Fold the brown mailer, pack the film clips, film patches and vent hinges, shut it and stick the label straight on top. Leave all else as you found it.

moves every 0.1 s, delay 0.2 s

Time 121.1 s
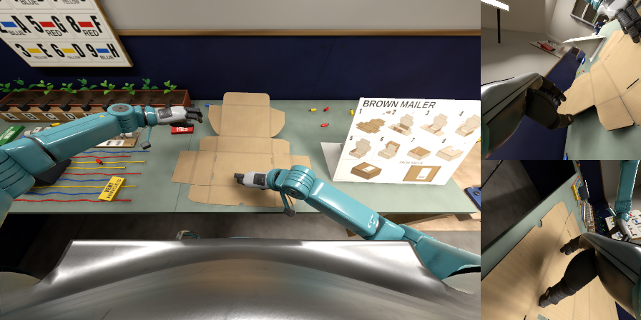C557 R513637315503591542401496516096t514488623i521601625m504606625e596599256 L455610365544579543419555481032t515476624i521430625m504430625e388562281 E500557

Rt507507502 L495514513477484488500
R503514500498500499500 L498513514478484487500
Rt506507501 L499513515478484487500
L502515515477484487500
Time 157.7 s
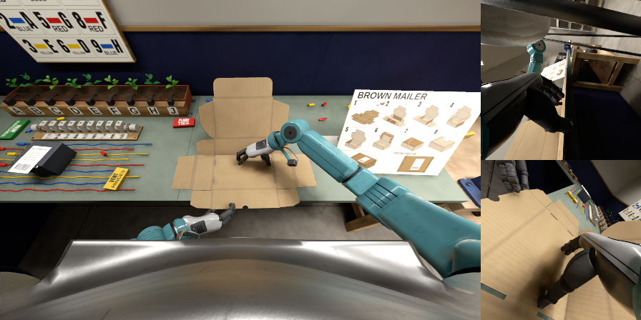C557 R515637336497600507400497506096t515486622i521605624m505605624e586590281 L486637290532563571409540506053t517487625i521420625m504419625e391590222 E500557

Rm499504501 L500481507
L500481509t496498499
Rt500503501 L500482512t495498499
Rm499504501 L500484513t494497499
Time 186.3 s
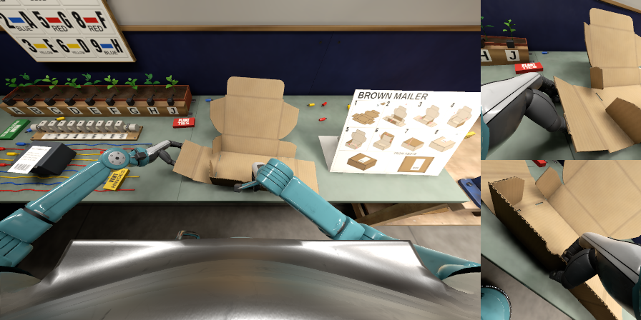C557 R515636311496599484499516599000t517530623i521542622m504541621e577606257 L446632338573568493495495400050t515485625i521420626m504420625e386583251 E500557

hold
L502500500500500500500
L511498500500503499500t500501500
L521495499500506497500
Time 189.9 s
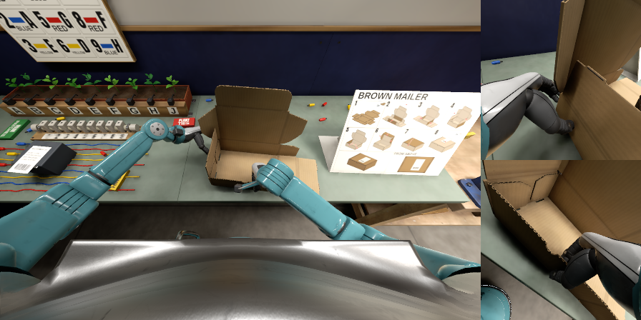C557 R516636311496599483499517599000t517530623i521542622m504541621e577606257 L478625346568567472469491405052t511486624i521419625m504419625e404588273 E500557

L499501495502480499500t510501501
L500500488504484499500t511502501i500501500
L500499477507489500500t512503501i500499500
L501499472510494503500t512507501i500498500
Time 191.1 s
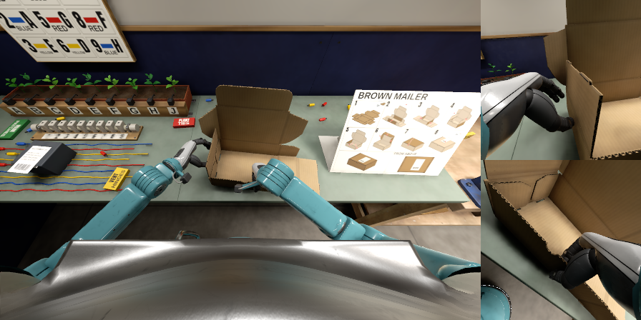C557 R516636311496599483499517599000t517530623i521542622m504541621e577606257 L473621334561571535510537408049t513484624i521420625m504419625e406602233 E500557

L507499492516500505500t515514500
L507500493514505505500
L508501495511511504500t516512500
L509501497508515504500
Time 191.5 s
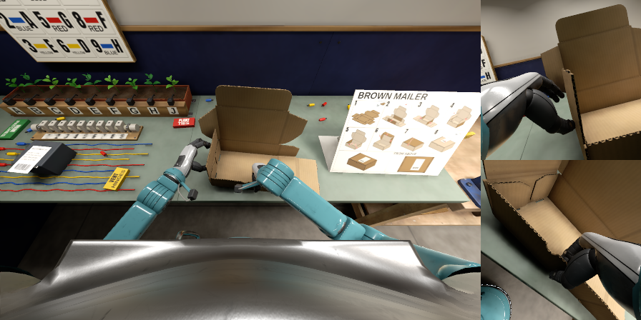C557 R516636311496599483499517599000t516530623i521541622m504541621e577606257 L473619332553566553506560420053t513488624i521420625m504419625e412604225 E500557

L509501498506517503500t516509499
L510502497506517503500t505496500i501504500m500502500
L510502497505517504500t502482498i501510499m500505499
L510502498504518505500t502469496i501518498m500508499
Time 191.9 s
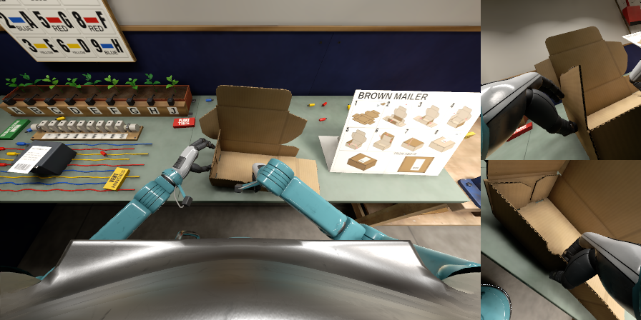C557 R516636311496598483499517599000t516530623i520541622m504541621e578606257 L475618331558564550487568428059t515493625i520419625m504419625e402599232 E500557

L508501500503518506500t504468494i500518497m500508498
L507501500502518507500t505482497i500508499m500503500
L508501500502518507500t506496500i500499500m500498500
L509502500502518508500t506504502i501494501m500496501
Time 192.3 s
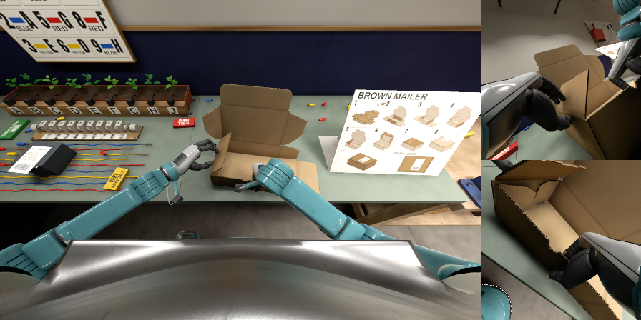C557 R516636311496598483499517599000t516530623i521541622m505540621e577606257 L477618330564566540465571439029t510474622i520431624m504427624e390589246 E500557

L509502500501518508500t506507502i501492501m500496501
L510504500500517509500t506508502i501492501m500496501
L510504500500516511500t506507501
L509504500500516512500t506499501i500505501m500507500
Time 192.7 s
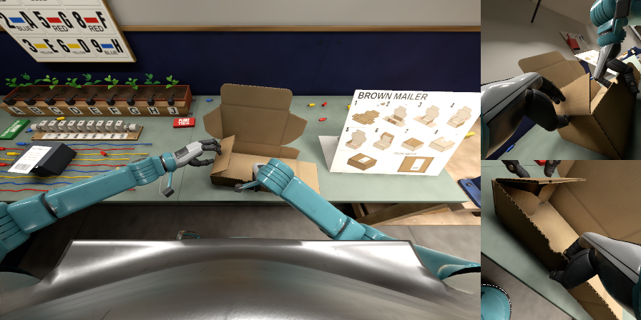C557 R516636311496598483499517599000t516530623i521541622m505540621e577606257 L479618330564573524440567455035t509476623i520428624m504424625e384573266 E500557

L508505501500515513500t506498501i500506501
L508505501500514514500m500506500
L509506501500513515500t506497501
L509506501500513515500
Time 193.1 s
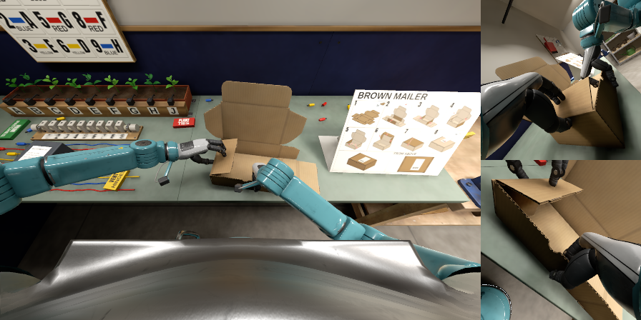C557 R516636311496598483499517599000t516530623i521541622m505540621e577606257 L481619329554583512422555471038t510482624i520428626m504429625e387559281 E500557

L509506501500513515500i501501499m500499500
L507506501500510512500t504495500i501500500
L505505501
hold
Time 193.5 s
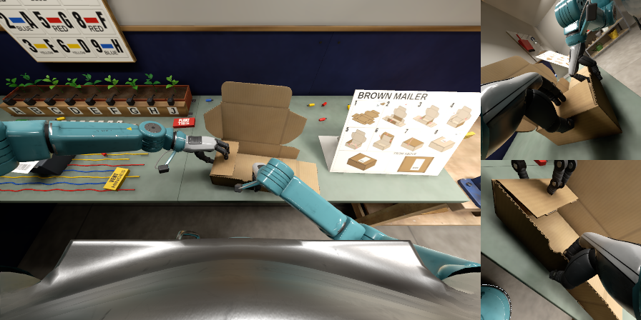C557 R516636311496598483499517599000t517530623i521541622m505540621e577606257 L483619330537593505408537486040t512486625i521430625m504430624e394546292 E500557

hold
L505506501500504507500t502490499i500502499m500500501
L506508501500507514500t503487499i500504499
L507509501500508518500
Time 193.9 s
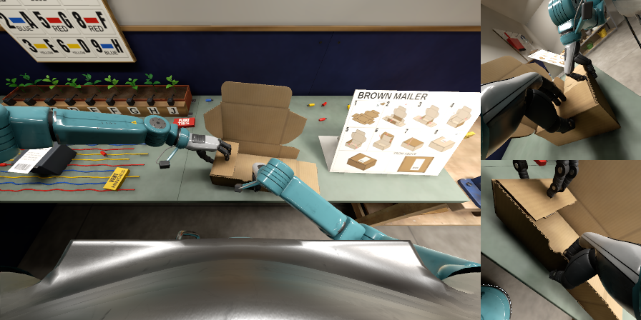C557 R516636311496598483499517599000t517530623i521541622m505540621e577606257 L483620330533594504406534489041t513486625i521430625m504430624e396543295 E500557

L507510501500507518500m500500501
L506510502500508518500t502486499i500502500
L505509502500508518500t502485498m500500501e543477516
L504508504501506515500t502484498i500502500e538481511
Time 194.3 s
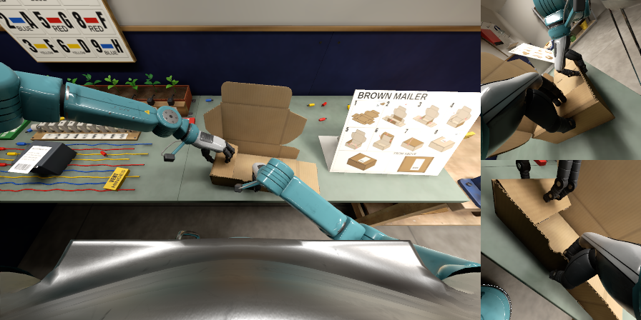C557 R516636311496598483499517599000t517530623i521541622m505540621e577606257 L484622329510600502400510499038t514486625i521434624m504432624e411529304 E500557

L502508504501505513500t500486498i500499500m500499501e534485508
L502507505500505512500t499488499e531489506
L502506505500505512500t498488499i500499500e530493505
L501506506501504512500t498487498i500501499e527496504
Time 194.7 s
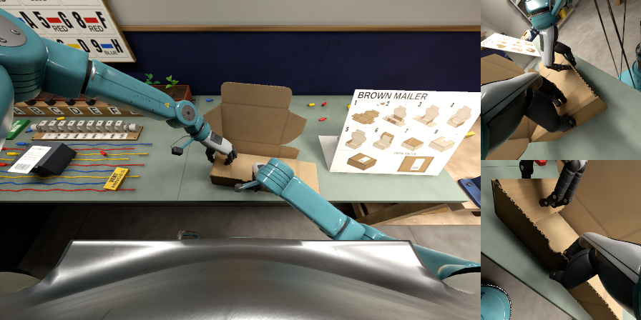C557 R516636311496598483499517599000t517530623i521542622m505540621e577606257 L483624330489599502401489508035t516484624i521435624m504432624e425522308 E500557

L501507506501504510500m501500501e521500503
L501511507t499486498e509510503
L501515507500501500500t499486498i499502500m500500501
L500519507500501497500t499484497i499502500
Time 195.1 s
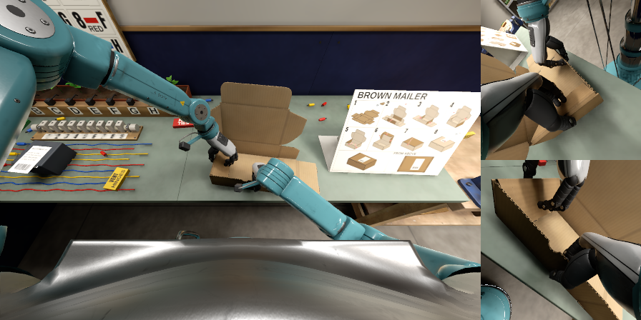C557 R516636311496598483499517599000t517530623i521542622m505540621e577606258 L483625331475597503404475514035t518483625i521435624m504433623e432522309 E500557

L499521507500501496500t499485498i500501501
L498518505500500498500t498487499i500499501m500498502e492522501
L497515504e498514501
hold
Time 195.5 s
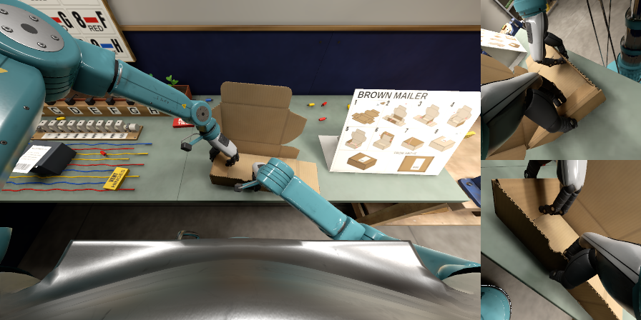C557 R516636311496599483499517599000t517530623i521542622m505540621e577606258 L484628332481598503403480515040t517488625i521433624m504432623e428528309 E500557

hold
Lm500500501
hold
hold
L495511503500500501500
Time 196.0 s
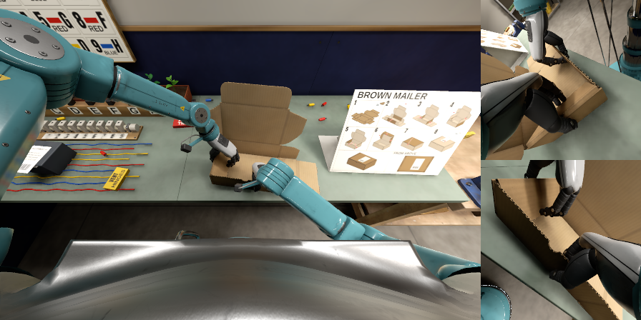C557 R516636311496599483499517599000t517530623i521542622m505540621e577606258 L485629332481598503403481515042t517488625i521432625m504431624e427529309 E500557

L492511504500500500500
L490511504500500500500e491512499
L489510504500500500500e490514499
L489510504499500500500e490513498
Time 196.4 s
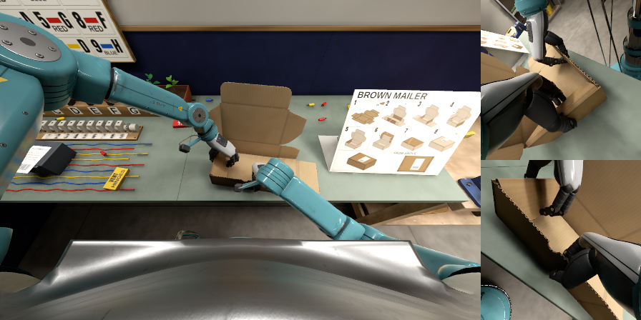C557 R515636311496598483499517599000t517530623i521542622m505540621e577606258 L484629332483599503403483515041t516486625i521430625m504429624e425529309 E500557

L488510504499500500500e491512498
L487510504e492510498
L487510505500500501500e491509497
L488510504
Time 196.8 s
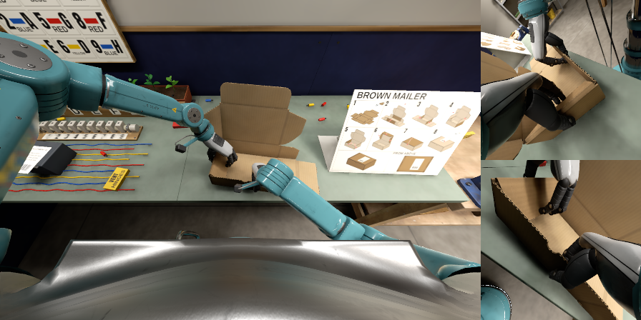C557 R515636311496599483499517599000t517530623i521542622m505540621e576606257 L482629332487599502402487515039t516480625i521427626m504425625e419534308 E500557

hold
hold
R498506496t502528489i497484490m501496497 L490511504
R498503495t500510497i499494497m500499499
R498500494t500499500i500500499m500500499
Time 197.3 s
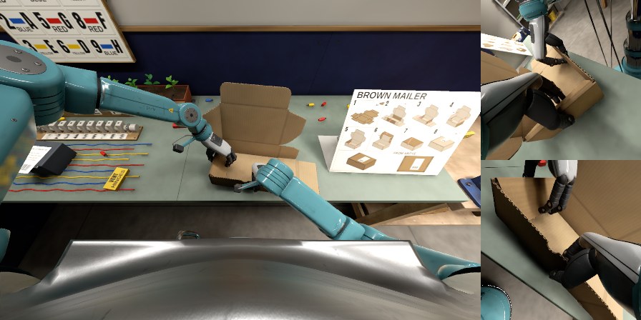C557 R515636311496599483499517599000t517530623i521542622m505540621e576606257 L481629332489599502402489516039t516478624i521425626m504424625e417535307 E500557

R499497494t500498500i500501500m500501500 L492509504
Rt499498500m500501500
R500496498t499498500i500500499m500501499
R500478499t499495500i500506499m499508500e498497511
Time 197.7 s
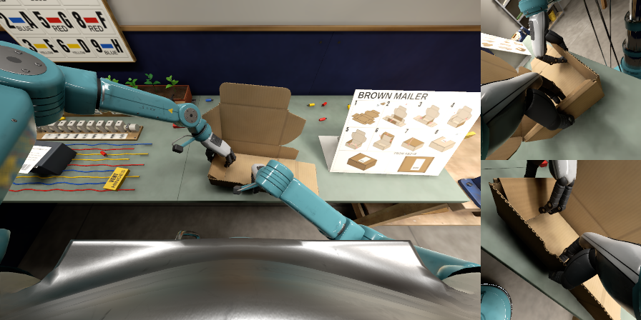C557 R515635309496598483499517599001t518528623i521546624m504543622e576606257 L480630332488599502402488516038t516479625i521427625m505425625e417535307 E500557

R499457500t499491501i500520501m499519502
R498448502501497500500t499487501i500527501m500525503
R497451502502493501500t499485501i500525502m500526503
R495465502505485503500t499484501i500520501m501520502
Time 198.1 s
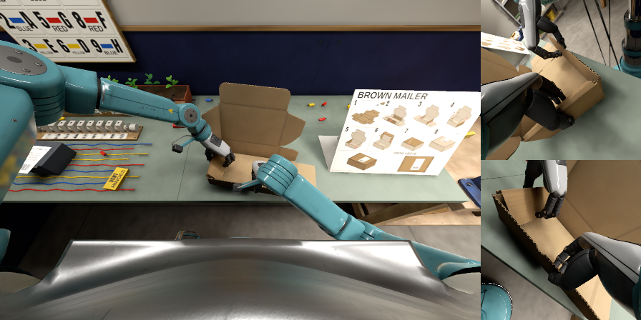C557 R515623308496598483499517599021t516522624i522559624m503556623e574604263 L480630332487599502402487516037t515480625i521429625m505426625e417535307 E500557

R493481503507478506500t499483500i500517501m501520501
R492491503508474507500t500482500i500517500m501519500 Lt501492499i500504500m500504500
R492496503509474507500t500485499i500515500m500517500
R491499503509474507500t500493499m500511500
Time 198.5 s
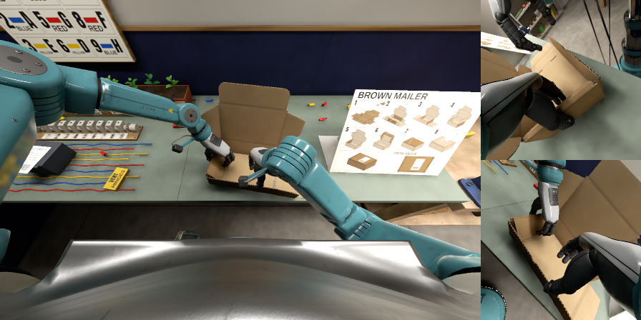C557 R513610309494599490474508596069t515501625i521586626m504584625e578602266 L480630332487599502402487516037t515480625i521429625m504427625e418535307 E500557

R492501503509474507500t500499500
R492502503509473507500t500502501
R492503503509473507500t500504501
R492503504508474508500t500504500
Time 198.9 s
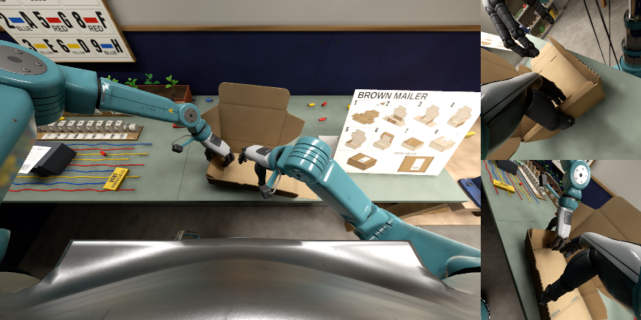C557 R509609310486599500439492579092t515491624i522598626m504598625e589599265 L480630332487599502402487516037t515480625i522430625m505427626e417535307 E500557

R491503505508474508500
R490504506509474508500
R488505506509474507500
R484508507509474507500
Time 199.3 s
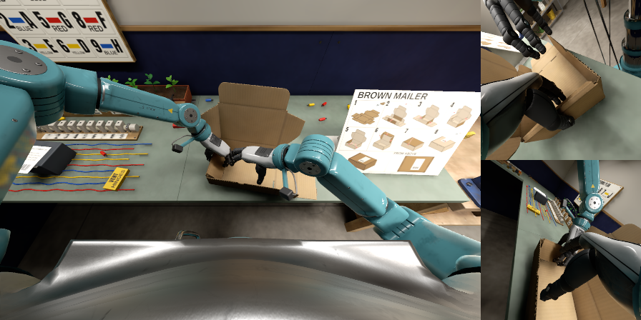C557 R505610312475597505415476548088t515496624i522598626m504599625e597595266 L480630332487599502402487516037t515480625i522430625m505427626e417535307 E500557

R478511510508476506500
R469519514505485504500 Lt502492498i499503499
R466525516502494502500
R476518510
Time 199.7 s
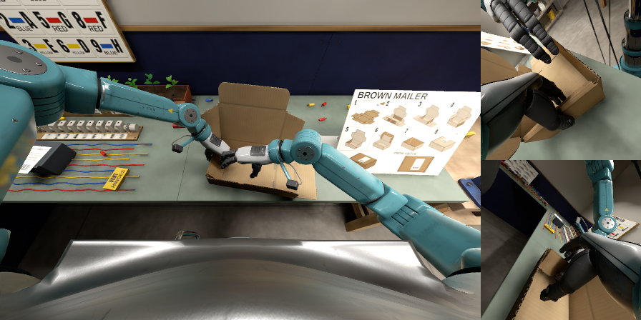C557 R496614315464593506408464512088t515495624i522598626m504599625e592593274 L480630332487599502402487516037t515480625i522430625m505427626e417535307 E500557

R491507504
hold
hold
R498502501500501500500 L497504502500499501500
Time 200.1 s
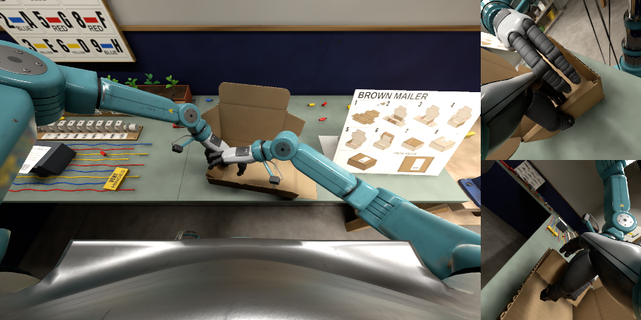C557 R488620318463593505408463510088t515495624i522598626m504599625e586594276 L480630332487599502402487516037t515480624i521430625m505427625e417535307 E500557

R496503501 L498502502t502492499
R494504501500502500500 L500500502500500501500
R495504501500502500500 L500499501t502491499
R498505500 L500499501500500500500t502490499i500504500m500504499
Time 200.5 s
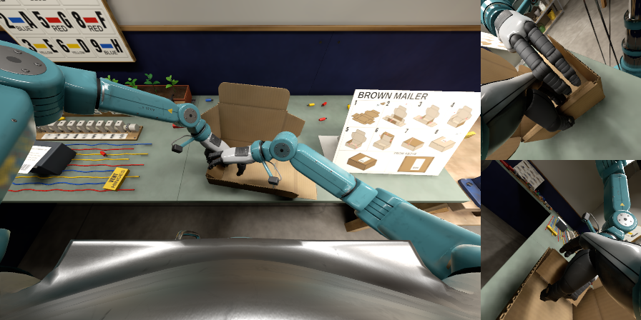C557 R487620319463593506408462510088t515495624i522598626m504599625e585595275 L480630332487599502402487516037t515480624i521430625m504427626e417535306 E500557

R501506500 Lt502489499
R503508500 Lt502489498i500506499m500505498
R503508500 Lt502489498
R503510499 Lt502490498
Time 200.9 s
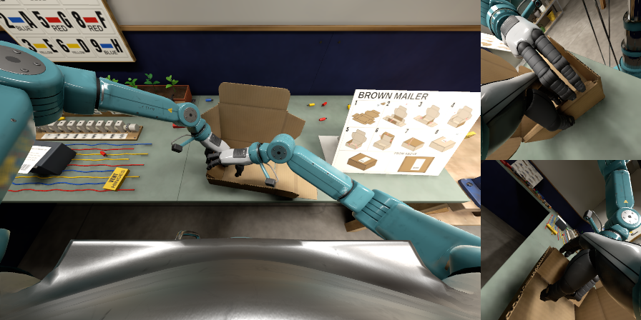C557 R487622319463593506408462512089t515495624i522599625m504599625e585595274 L480630332488599501402488516037t516480625i521429625m504427626e417535306 E500557

R504512499i499499500 Li499505499m500503499
R504514499i499498500m500496500 Lt501491498i499504499
R503515499i499496501m500494501
R503514500m501492502
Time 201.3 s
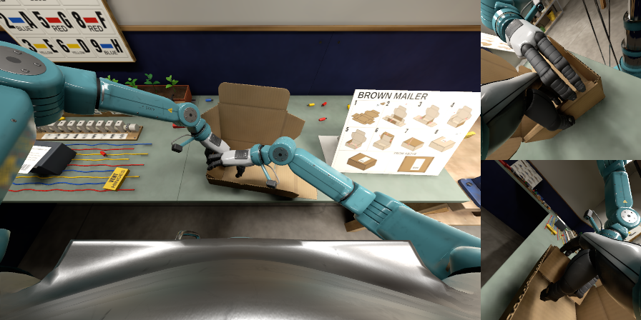C557 R488624319461592507409460512093t515495624i521602625m504604624e586596273 L480630332488599501402488516036t516480624i521430625m504428625e417535306 E500557

R502513500i500493502m501490503 Lt501491499
Ri500492502m501488503
Ri500491502m500487503
Ri500491502m500486503
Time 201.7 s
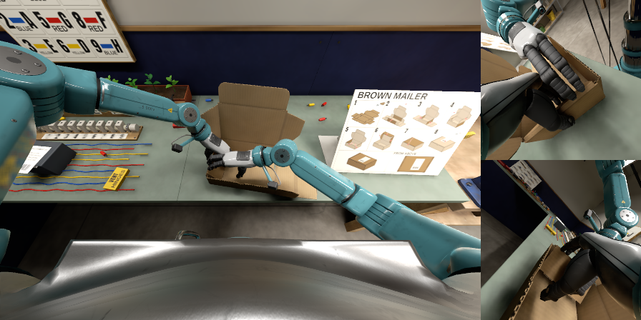C557 R488624319459591508410458511093t515495624i521602625m504605624e586596273 L480630332488599501402488516037t516480625i521430625m504428625e417535307 E500557

Rm500485502
Ri500492501m500484502
Ri500492501m500483502
Rm500483502 L500500502
Ri499492502m500483502
Rm500483502
Ri500492502m500482502
hold
Rm501481501 L500500502
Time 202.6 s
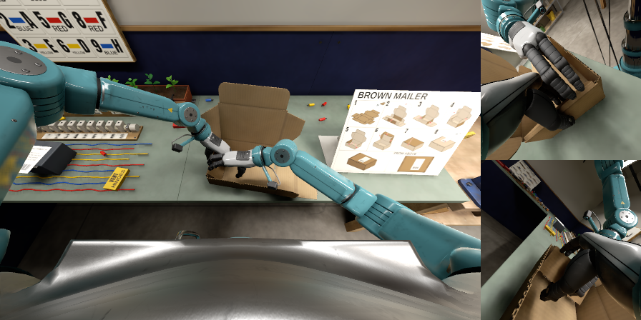C557 R487624319458590508410457511090t515495624i521598626m504601625e586596273 L480630333488599501402488516036t516480625i521430625m504428625e417535307 E500557

Rm501481501 Lt501481495i500509498m500506499
Rm501480501 Lt503467489i500518495m500510497
L500501502t503466488i500519494m500511497
Ri500493501m501480501 L499501502t503465487i499519494m500512496
Rm500480501 L498501502500500501500i499520494
Rm500479501 L497502502t502465487m500512496
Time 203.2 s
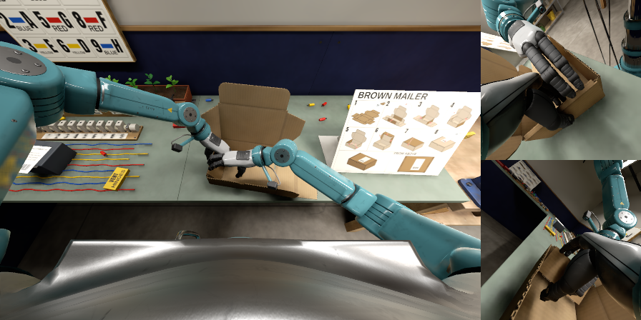C557 R487624319458590508410457511089t515495624i521598626m504601625e586596273 L480630333488599501402488516030t517477624i522433625m504430625e417536306 E500557

L496502503i499521493m500513496
L495503503t502465486i499522492
Ri500494500m501478500 L494504503501500502500i499524491m500514495
L493504503t503465485m500515495
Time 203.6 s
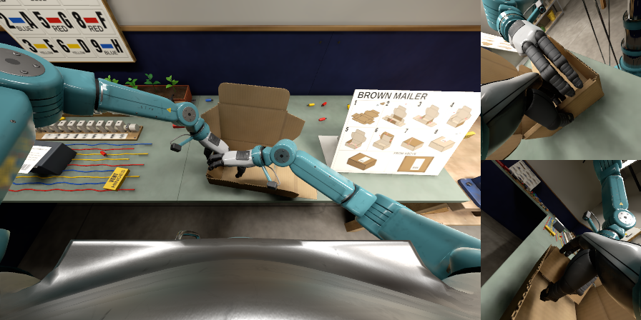C557 R487624319458590508410457511089t515495624i521598626m504601625e586596273 L479630333488599501402488516028t517474624i522432625m504430625e416536306 E500557

Rm501477500 L492505504
Ri500494501 L491505504t502465484i498526490m500516494
L491505504
Rm501476500
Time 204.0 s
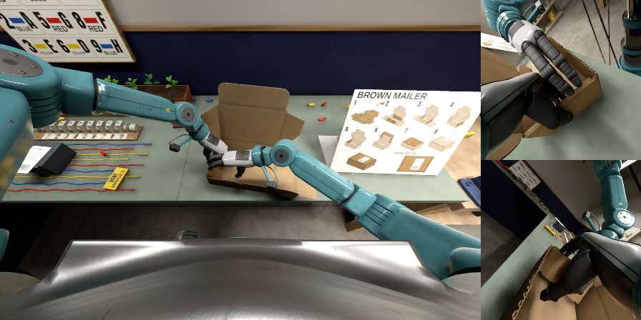C557 R487624319458590508410457511089t515495624i521598625m504601625e586596273 L478630333489599502402489516027t517472623i523431625m504429625e415536306 E500557

Ri500495502 Lt502466485i497528489m500517493
hold
Rm501475499
L494505504
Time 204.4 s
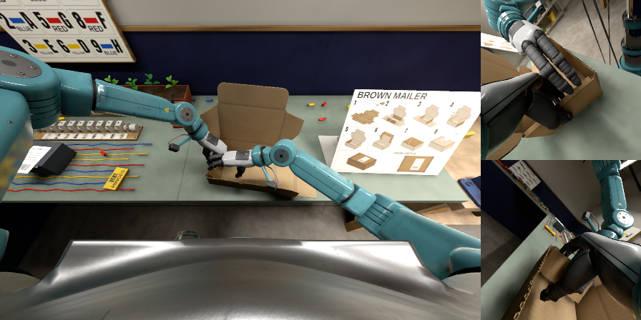C557 R487624319458590508410457511089t515495624i521598626m504601625e586596273 L478630333489599502402489516027t517472623i519431625m504429625e415536306 E500557

R503511500t500505501i500498501m501492501 L495505504
R500505500t500514502i500493501m500494501 L497503504
R498498501498499494500t501523501i500487501m500491500 L499502503t502466485m502517494
R495491501t501529499i500481501m500488500 L501501503
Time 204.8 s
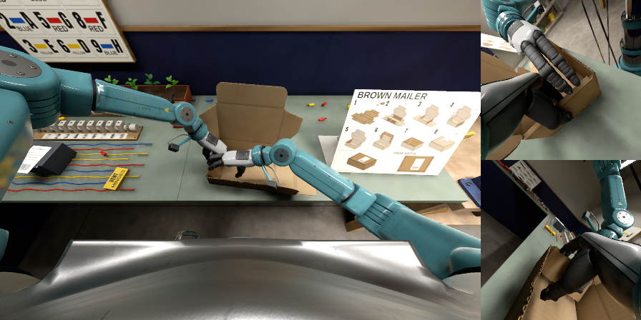C557 R487623319459591507410459512085t515500625i521598626m504602625e586596273 L478630333488599502402488517027t516472623i517431625m503429625e415536306 E500557

R500485499499498497500t501515499i500487501m501493500 L501500502
R511479495t499480499i501507499m500502500 L501500500500500502500
R518476493i500513498 Lt500470488i504521493m500512496
R520475492 Lt498475491i504517495m500509497
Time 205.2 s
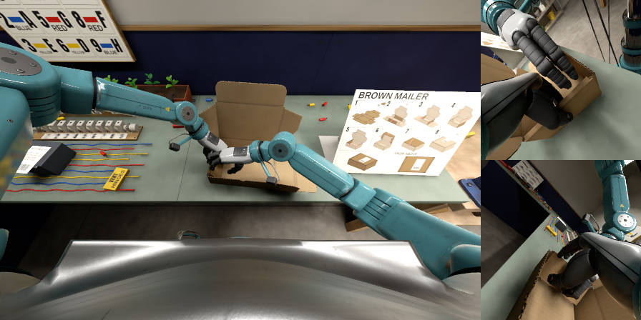C557 R487619318463593506408462510049t516523625i521583627m504592626e585595275 L478629333488599502402488516026t516473624i517433624m504431624e416535306 E500557

R519481494498506500500i500503499 L498501499500499502500t498473490i503519494m500510497
R518491498494517500500 L494501496500498501500t499469488i501521493m500511497
R517498500492524499500 L490501494500497501500t500465485i500523492m501512496e489500496
R516500501492526499500 L488501494500496501500t501463483i500523491m501513495e489500496
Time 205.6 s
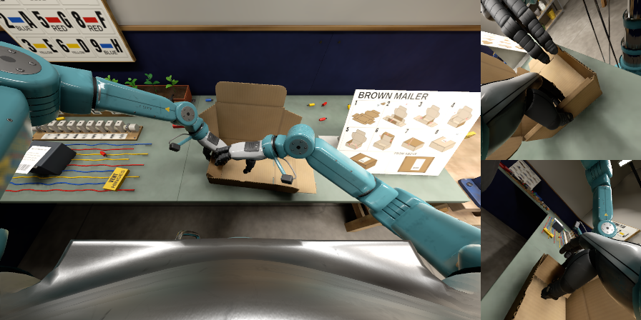C557 R496610316464593506410463522083t515498625i521596625m504596625e594592272 L477629333488599502402487514026t516474624i521434625m504432624e415534305 E500557

R516500501492527499500 L489501495500496502500e489498495
R517500501491528499500 L490501495500496502500
R517500501491528499500 L490501494500496501500
R517500502492527499500 L489501494500496501500i497521492m499513495e491498496
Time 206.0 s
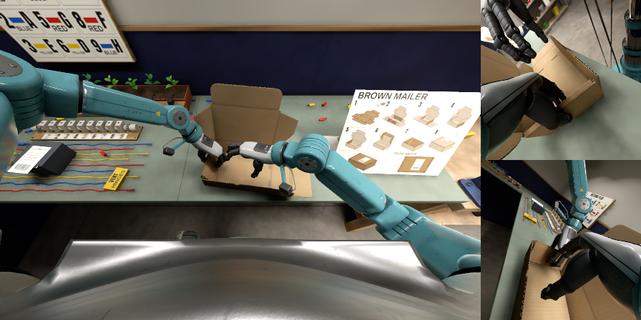C557 R504610316468594508425470559083t515497625i521596625m504596625e595597263 L473630330487599501401487508025t515474624i523435624m505432625e410535303 E500557

R517500502492527499500 L488501495500496502500e490498495
R518501501492527499500 L489500495500496502500t503466486i498519493m499513495e492498496
R522503500491527499500 L492501497500497502500t505466485i499520493e493499496
R527505500491526499500 L496504499t505466486i499519493
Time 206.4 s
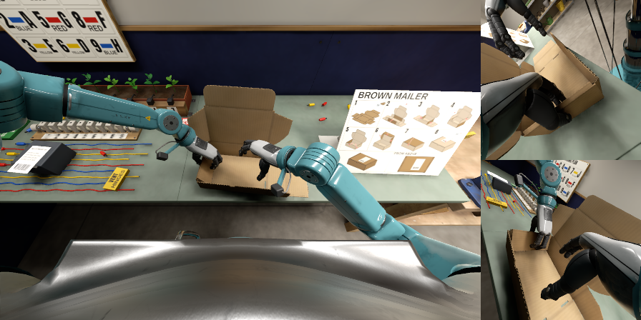C557 R512609317472596509455479587083t515497625i521596625m504596625e590602256 L468629328488599500401488502025t513473624i521435624m504431625e404534300 E500557

R533509500494521499500 L499506500t504473490i499515495m500511496
R539517501497511499500 L499508500t505469488i500517494m501512496e502506501
R535528494 L499508500t506465485i500519493m501513496e500507500
R523542481 L499508500t506463483i499520492e502505501
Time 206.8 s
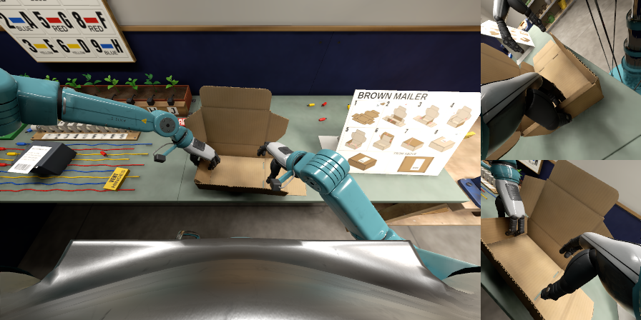C557 R526614317475597508482488598083t515497625i521596625m504596625e592603248 L468630328488599501401488501025t513474624i521436624m504432624e403536300 E500557

R510539477 Lt506463484i498522491e505503503
R503521486
hold
hold
